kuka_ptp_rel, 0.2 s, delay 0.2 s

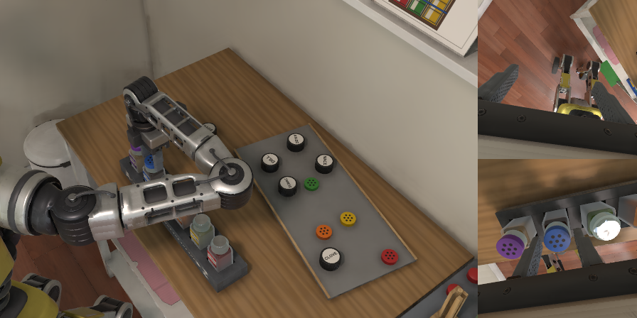R joints 90 61 -77 126 -82 101 -80, 345 -225 944, 0 0 -100, -56 -83 0, 48. L joints -13 139 42 98 141 -99 37, 348 249 1169, 0 0 -100, 0 -100 0, 110. Torso joints 337. Base. Camera -479 -719 1973, 64 21 -74, 31 -95 0

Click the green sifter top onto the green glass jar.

R: PTP_REL {A1 -0.57, A2 5.06, A3 1.03, A4 -4.80, A5 -1.26, A6 1.53, A7 -8.99}
